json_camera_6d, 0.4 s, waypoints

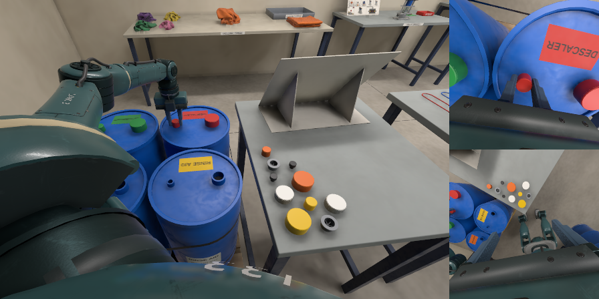R 212 -153 189, 0 72 69, 77 45 -46, 110. L -193 -108 799, 0 72 69, 100 -5 6, 29. Base. Head 40 44. Camera 499, 0 -72 -69
{"right": {"position": [0.212, -0.153, 0.189], "rotation": [0.642, -0.532, 0.551, 0.766, 0.447, -0.462], "gripper": 0.110}, "left": {"position": [-0.193, -0.108, 0.799], "rotation": [-0.078, -0.688, 0.722, 0.997, -0.051, 0.059], "gripper": 0.029}, "base": [0.000, 0.000, 0.000], "head": [0.698, 0.767]}

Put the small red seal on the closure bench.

{"right": {"position": [0.212, -0.153, 0.189], "rotation": [0.642, -0.532, 0.552, 0.766, 0.446, -0.462], "gripper": 0.110}, "left": {"position": [-0.193, -0.113, 0.795], "rotation": [-0.077, -0.689, 0.721, 0.997, -0.051, 0.058], "gripper": 0.000}, "base": [0.000, 0.000, 0.000], "head": [0.697, 0.767]}
